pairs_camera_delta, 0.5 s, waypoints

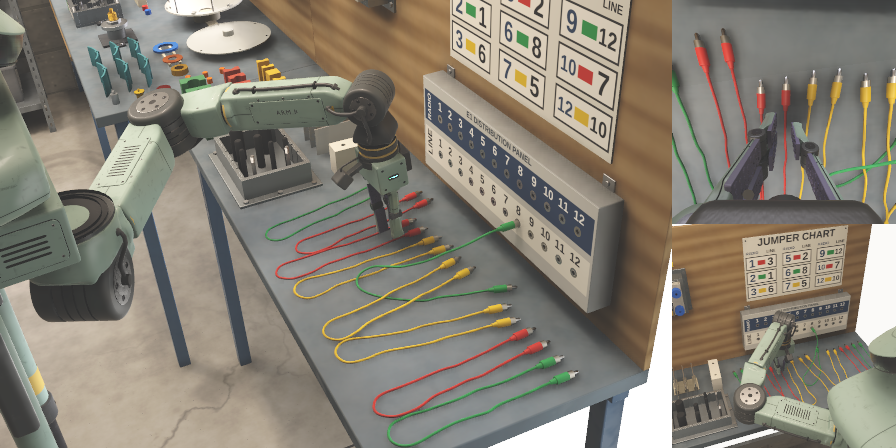R 96 0 1393, 18 79 59, 41 48 -77, 18. Base. Camera 829, -9 -82 -56

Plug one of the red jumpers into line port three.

position x=+25 y=-6 z=+7 rotation rx=+0.8 ry=+0.8 rz=-1.2 | base forward=+0 left=+0 turn_left=+0.0
